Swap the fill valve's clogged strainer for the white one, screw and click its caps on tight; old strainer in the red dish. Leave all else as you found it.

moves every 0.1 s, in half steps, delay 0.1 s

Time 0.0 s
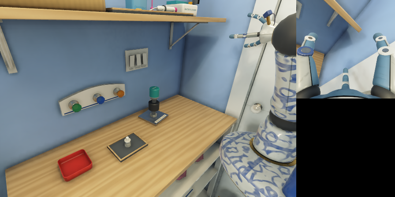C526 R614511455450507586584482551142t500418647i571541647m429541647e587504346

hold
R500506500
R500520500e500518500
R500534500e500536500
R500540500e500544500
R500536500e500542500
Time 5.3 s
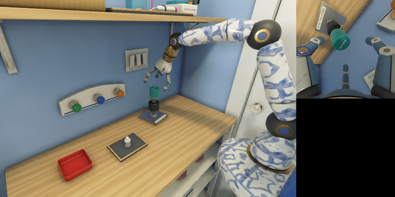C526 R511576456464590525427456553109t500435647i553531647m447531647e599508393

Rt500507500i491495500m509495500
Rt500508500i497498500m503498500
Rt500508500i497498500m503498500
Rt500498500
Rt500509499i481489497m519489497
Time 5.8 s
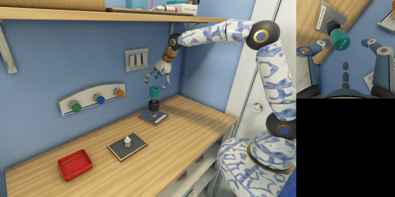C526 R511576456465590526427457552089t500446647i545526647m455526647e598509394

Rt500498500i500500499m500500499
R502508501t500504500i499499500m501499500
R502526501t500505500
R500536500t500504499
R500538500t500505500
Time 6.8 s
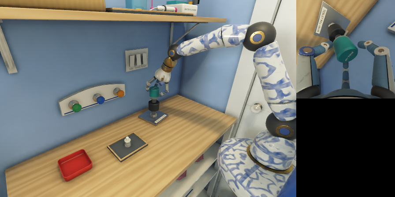C526 R511588456464590525427456553069t500457646i536521647m464521647e596510395

Rt500512500i491495500m509495500
Rt500508498i488493496m513493496
Rt500524490i467481483m533481483
Rt500538478i452472463m548472463
Rt500541477i450472460m550471459
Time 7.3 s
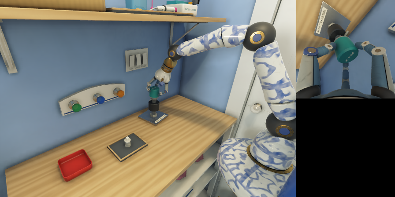C526 R511589456464590525427456553055t500465646i532517646m468518646e596510395

Rt500539478i450473460
Rt500538479m549471460
hold
R501494498
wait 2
R501486498
R501478498
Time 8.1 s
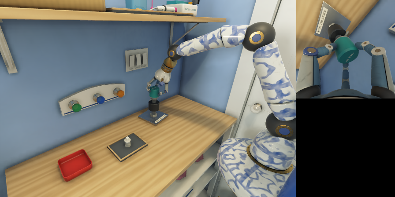C526 R511589456465590525427457553054t500467645i531517646m469518646e596510395

R500476500i451474461m550475461
R499476502
R500466500
R497458501
R497458501
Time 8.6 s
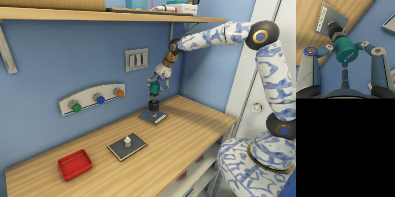C526 R511581455464590525427456553052t500468644i530517645m468515646e598509394

R499462502t500536481m551476461
R500476500
hold
hold
Rm552477461
hold
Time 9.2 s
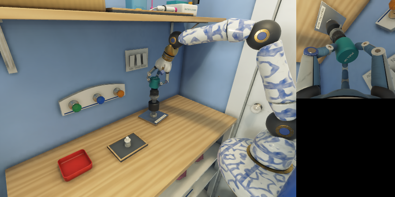C526 R511574456464590525427456553052t500468644i530518645m468516646e598509394

hold
R502502501
hold
hold
R500500500t500535481i450474460m551477460
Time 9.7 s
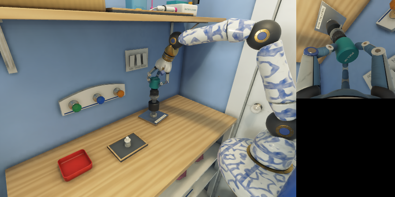C526 R511575456464590525427456553052t500469644i531517645m469517646e598509394

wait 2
R526494504501504498500
R553490506499508497500
R571494511496508499500t500534482m552477460
R576506520496510499500
R569532532495512496500
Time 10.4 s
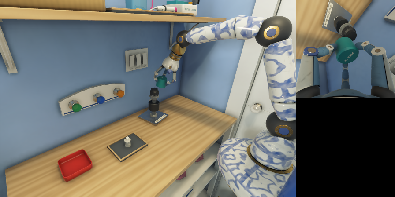C526 R523574458466590526430457557052t500468644i531517645m469517645e604506391

R559554541495512496500
R547570545495512496500
R543574543497512497500
R539578542497512497500
R538578541497512497500
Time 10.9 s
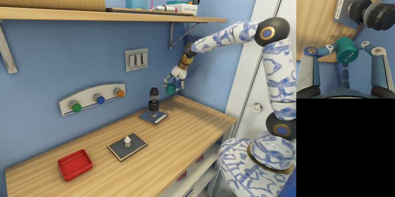C526 R537591469472592526436462566052t500468644i531517645m469517645e606506395

R538580539497512497500
R539580537497512497500t500533483m552478459
R537582536497512497500
R534582533497512497500
R526572526499510497500i450476461
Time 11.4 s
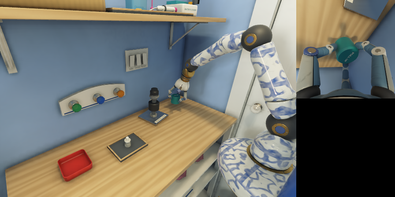C526 R547613480478594526442466575052t500468644i531517645m470517645e601512406

R519560516499508497500
R510546508498506499500
R503532503t500525489i459479475m542478473
R502516501t500509497i483492495m517493495
R501506498t500499500i500500501m500500501
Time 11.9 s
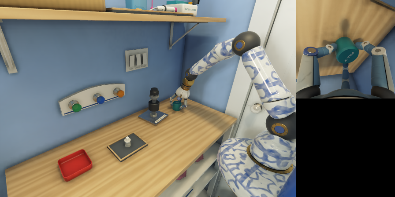C526 R551627483481595525446468578052t500468644i531517646m469517645e598518414

Rt500499500i501500500m500501500
Rt500499500i501500500m500501500
Rt500498500i501500500m499501500
Rt500494501i503503500m496502500
Rt500487501i508506500m490506500
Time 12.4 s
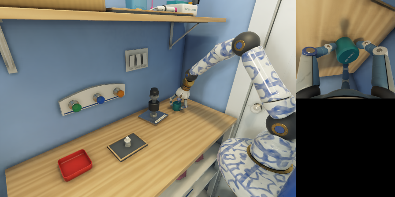C526 R551627483480595526446468578059t500465644i535518646m467519646e598519414

R500490500t500489501m491505500
R502464501t500493501m495503500
R499444497500504500500t500497501i502501500
R491438490496518499500
R484440481492528499500t500505500i496498500m504498500
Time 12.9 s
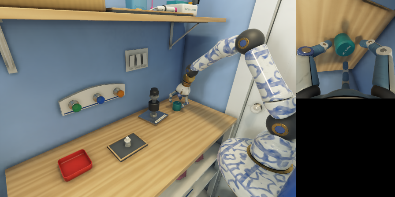C526 R551619483481595526449468580079t500452646i542524646m459524646e599516411

R478444474492532499500t500505500
R475444471492536499500t500505500i496498500m504498500
R470446468489536500500t500504500i496498500m504498500
R468448468489536500500t500501500i499500500m501500500
R468450468492536499500t500508498i490494498m510494498
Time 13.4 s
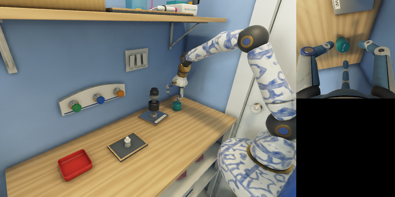C526 R544604475489597521477476594068t500459646i537521646m463521646e596513402

R466450467492534499500t500501500i499500500m501499500
R463452468491534501500t500505499i494496499m506496499
R461454469489536500500t500498501i502501501m498501501
R459456468489536500500
R454458469491534501500
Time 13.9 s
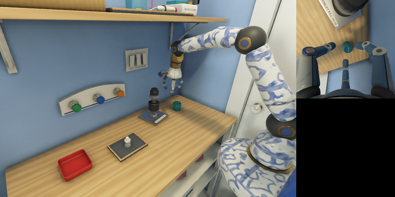C526 R534590466496599515511485598059t500462646i533519646m468518646e591513397

R454460471491534501500
R451464472489536500500
R446468474489536500500
R442476479492534499500
R439486486491534501500
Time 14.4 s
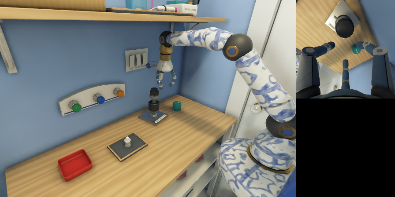C526 R521580458499600507543494590062t500461646i534519646m466519646e582520398

R443498492491532501500
R458512498493524501500
R473516502496516500500
R490510503497508501500
hold
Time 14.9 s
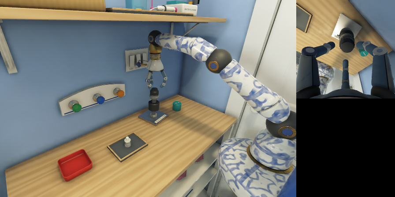C526 R509581456501600501563499578062t500461646i534519646m466519646e571534406

hold
hold
R499518504
R500536504
R500540504
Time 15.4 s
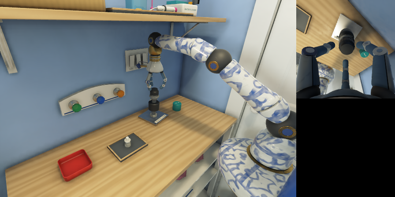C526 R509584456500600500563500578062t500461646i534519646m466519646e571534406

R501536503t500502500i498499500m502499500
R502524501t500508500i493496500m507496500
R500510500t500512500i490494500m510494500
Rt500502500i499499500m501500500
Rt500510497i485492495m514492495
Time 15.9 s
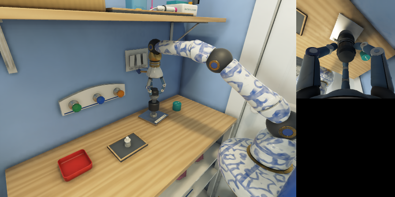C526 R509590457500600500563500578048t500469647i529516647m472516647e571533405

Rt500526488i466481480m534481480
Rt500539476i453473461m547473461
Rt500539475i453474459m548473458
hold
R503498499500492500500
R503498499498454499500m549474458
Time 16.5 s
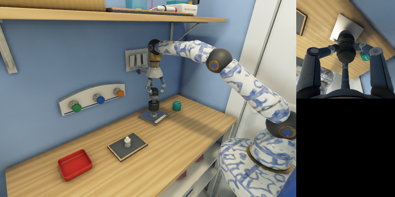C526 R509591457500600500563500578042t500473645i526514645m472514645e571533405

R504496500498414499500t500536477i454474460
R506496500497394501500m550478458
R506496500497390501500i459465460m552485460
R507496503500390500500i462461460m554489459
R507496503500390500500
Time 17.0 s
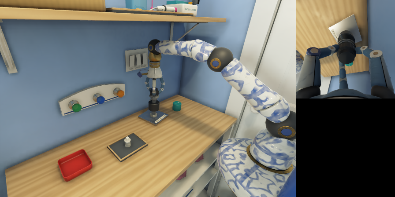C526 R509591456500600500493500600042t500474644i519523644m469504644e573533407

R505496504498390499500i461462460m554489459
R503496503498390499500
R501496503498392499500i456466459m550486460
R500498500498392499500t500535478i452469458m547483461
R499498497498392499500i449472458m544480463
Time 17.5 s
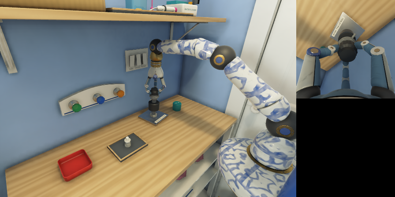C526 R511590458500600500411499545042t500474644i532514646m479514644e576532410

R500496496498392499500t500534479i446476458m542478464
R500496494499390497500
R500496494501390498500
R501498496500392500500t500533480i445477458m541477464
R501498498498392499500
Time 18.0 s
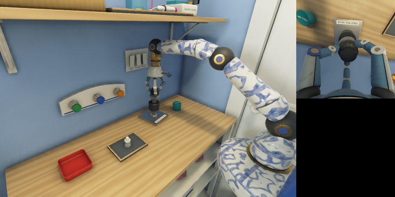C526 R510590458500600500416500446042t500475643i534512646m480516644e577533413

R503498499498392499500
R503498499500392500500
R504498500500392500500
R504498500500390500500t500525487i455478472m536481475
R506498502500390500500t500509496i483491494m515494494
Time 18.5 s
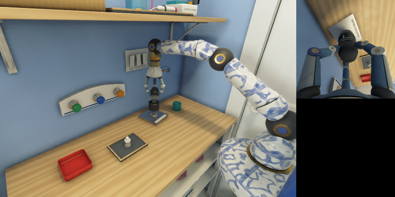C526 R509590458500600500502500400041t500476643i531516646m477514644e578535416

R507498503500400500500t500499500i502498500m502502500
R507498503500438500500i504498501m503502500
Rt500500499i505499500m503502499
Rt500499499i504501500m503502499
R506500502501508498500t500494500i506503500m500504499
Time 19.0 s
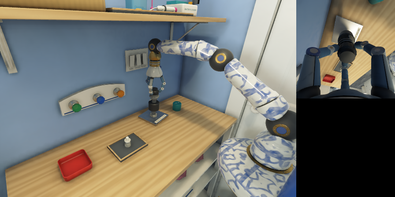C526 R509590458500600500566500425048t500473644i532515647m470514646e579535418

R506500502501546498500t500490502i503503500m498506500
R504500501502588501500t500490502i500503500m498507500
R502500501502606501500t500494502m498505501e493492484
R502500501500608500500m498501501
R501498498500608500500t500499501i499500500m499499501
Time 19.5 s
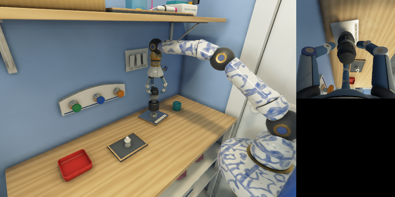C526 R510590458500600500517500401063t500462646i535519646m467521646e579534416

R503498499501608498500
R503500497501608498500
R503502499503608499500m500499500
R501500498502606501500
R501498496502608501500
